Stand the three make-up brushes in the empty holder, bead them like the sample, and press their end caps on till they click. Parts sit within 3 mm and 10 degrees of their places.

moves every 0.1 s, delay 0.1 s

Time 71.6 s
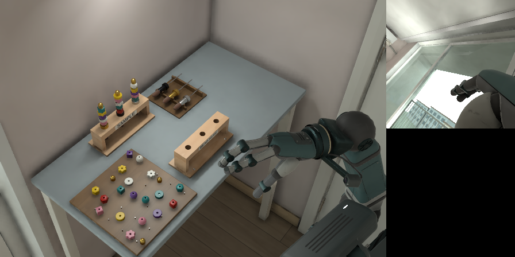C548 R524670374424554463447416487096t515488623i521606624m504606625e605750412

hold
B495500500
B482500500
B466500500
B455500500
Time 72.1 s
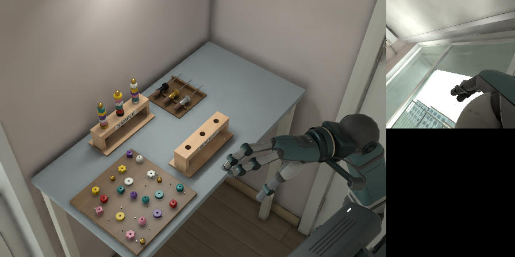C548 R526670371424554463447416487096t515488623i521606624m504606625e606750410

B454500500
B463500500
B480500500
hold
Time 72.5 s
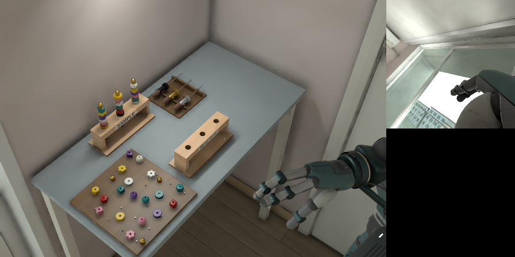C548 R538670358424554463447416487096t515488623i521606624m504606625e618750396

hold
hold
hold
hold
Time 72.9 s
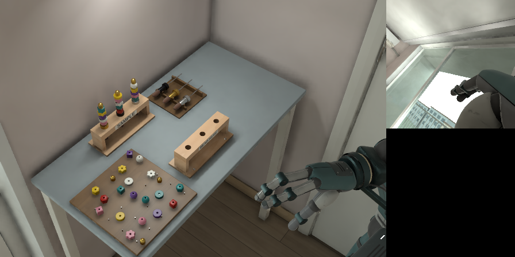C548 R538670358424554463447416487096t515488623i521606624m504606625e619750395

R500498500
R500495500e500495500
R500490500e502489501
R500485500e503484501
R500481500e501481500
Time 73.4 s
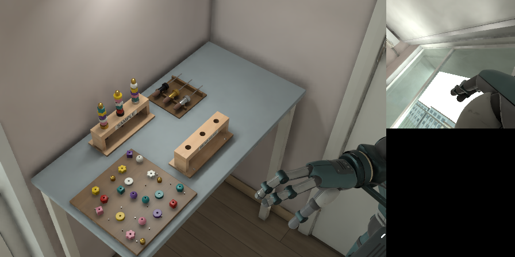C548 R538668358424554463447416487096t515488623i521606624m504606625e618748395

R500477500e496478498
R500472500e489476496
R500473500e491476497
R500477500e499478500
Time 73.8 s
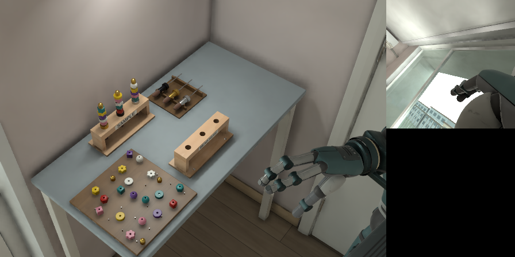C548 R538658358424554463447416487096t515488623i521606624m504606625e616739394

R501479501e502479501
R500479500e500479500
R500479500e501479500
R500479500e501479500
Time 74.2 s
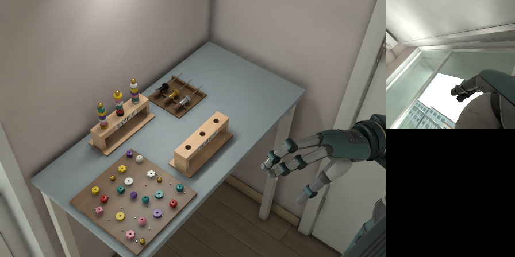C548 R538649358424554463447416487096t515488623i521606624m504606625e615730394

R500479500e502479501
R500478500e500478500
R500477500e498478499
R500478500e500479500
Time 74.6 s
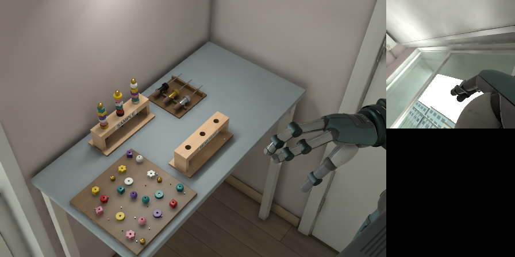C548 R538641358424554463447416487096t515488623i521606624m504606625e616721394

R500478500e500478500
R500479500e503478501
R500479500e502478501
R500479500e501479500
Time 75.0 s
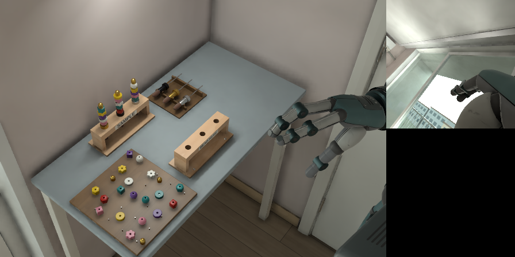C548 R538630358424554463447416487096t515488623i521606624m504606625e615711394

R500478500e500479500
R500478500e499478500
R500479500e501479500
R500480500e502479501
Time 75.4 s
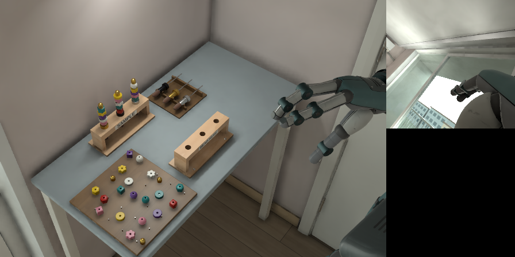C548 R538623358424554463447416487096t515488623i521606624m504606625e616702394

R500479500e501479500
R500478500e500479500
R500479500e502479501
R500483500e508480503
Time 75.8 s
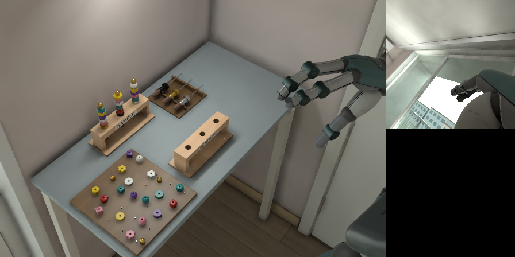C548 R538613358424554463447416487096t515488623i521606624m504606625e616694394

R501487501e511483504
R501492501e507490502
R500496500e501496500
hold
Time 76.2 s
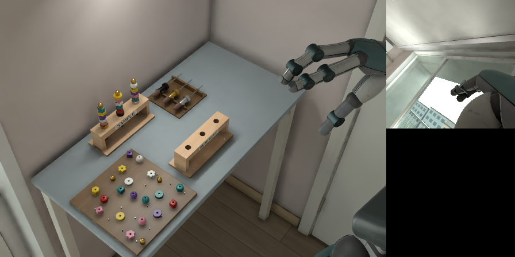C548 R538607358424554463447416487096t515488623i521606624m504606625e619687395

hold
hold
R500498500
R500495500e500495500
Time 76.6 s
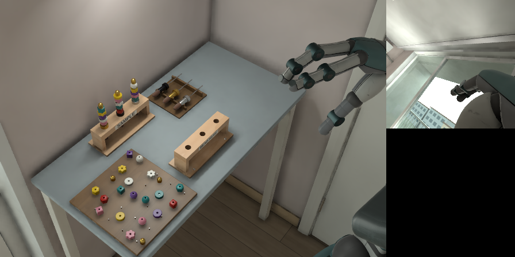C548 R538607358424554463447416487096t515488623i521606624m504606625e619687395

R500490500e501490500
R500485500e502485501
R500481500e501481500
R500477500e498478499
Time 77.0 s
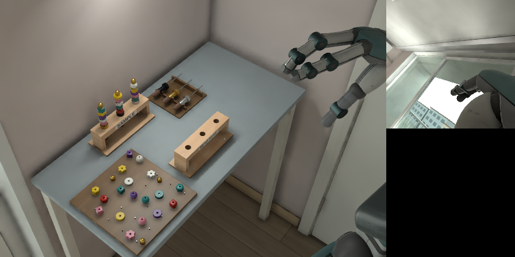C548 R538602358424554463447416487096t515488623i521606624m504606625e618683395

R500473500e492476497
R500472500e490476496
R499476500e495477498
R500478500e500479500
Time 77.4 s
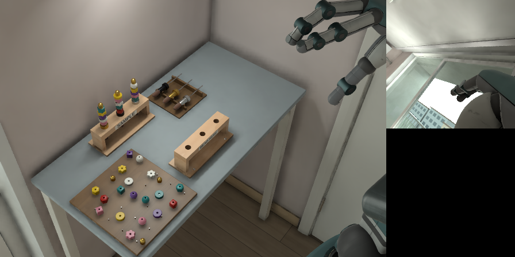C548 R538591358424554463447416487096t515488623i521606624m504606625e616673394

R501478500e501479500
R500478500e499478500
R500479500e501479500
R500478500e500479500
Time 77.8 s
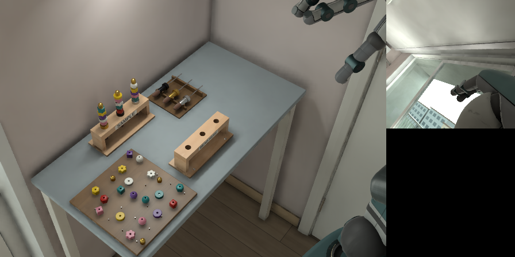C548 R538582358424554463447416487096t515488623i521606624m504606625e615664394

R500478500e501478500
R500478500e500478500
R500479500e502479501
R500478500e500478500
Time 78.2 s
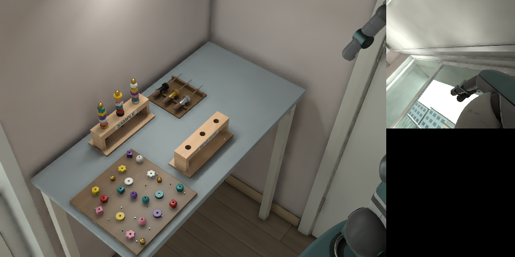C548 R538573358424554463447416487096t515488623i521606624m504606625e615655394

R500477500e499478500
R500477500e499478500
R500478500e501478500
R500479501e502478501
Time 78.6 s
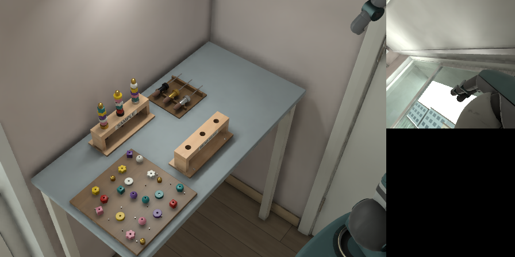C548 R538563358424554463447416487096t515488623i521606624m504606625e615646394

R500478501e500478500
R500478500e499478500
R500479500e500479500
R500480500e503480501
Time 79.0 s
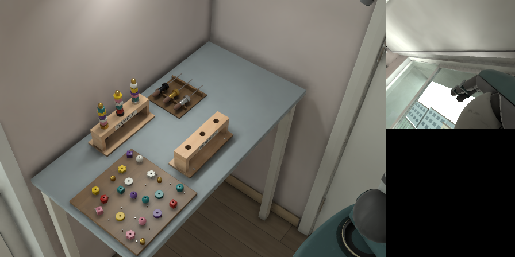C548 R537555358424554463447416487096t515488623i521606624m504606625e615637394

R501479500e502479501
R500480500e503479501
R500483500e508480503
R500487500e510484504
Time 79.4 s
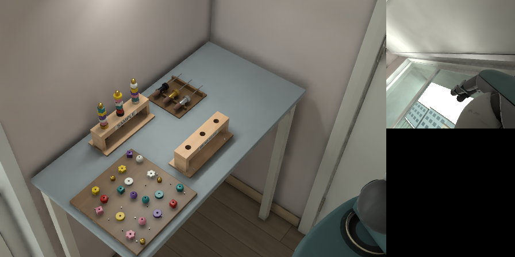C548 R537546358424554463447416487096t515488623i521606624m504606625e616628394

R501492501e506491502
hold
hold
hold
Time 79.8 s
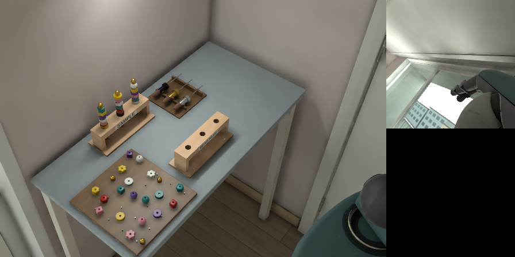C548 R538544358424554464447416487096t515488623i521606624m504606625e619624395

hold
hold
Ri498500500m500487500
Ri496500500m500461491
Ri495500500m501443468
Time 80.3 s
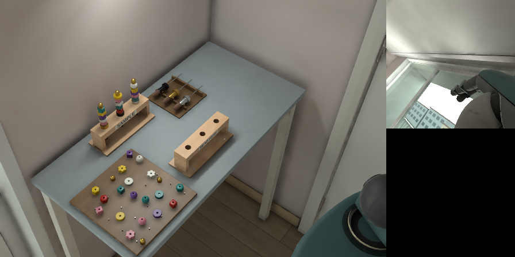C548 R538544358424554464447416487096t515488623i521606624m504604625e619624395

Rm502452453
Ri498500500m502475459
hold
hold
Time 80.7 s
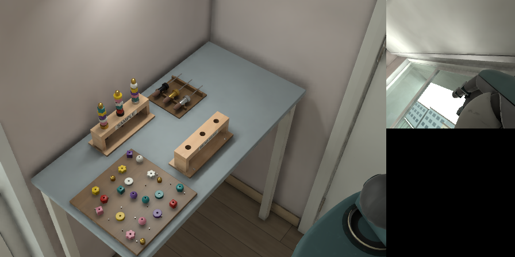C548 R538544358424554464447416487071t515488623i516604624m506544582e619624395

Rm500500498
R497502500499500499500t500509501i499491501
R489508501497502496500t500511501i499489501
R479515503495504493500t500515501i500487501
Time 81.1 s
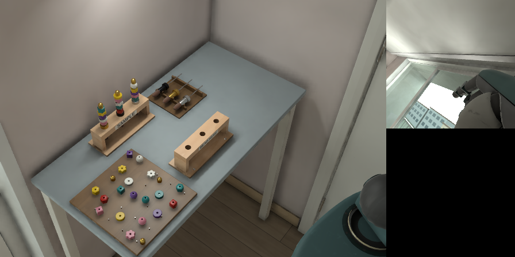C548 R537544358424554463446417488069t515489623i516603625m506543575e619624395

R468523505492506490500t500512500i500487500
R462529508490508487500t500512500i500487500
R461532511489509487500t500513500i500488500
R461533514488510487500t500513500i500488500
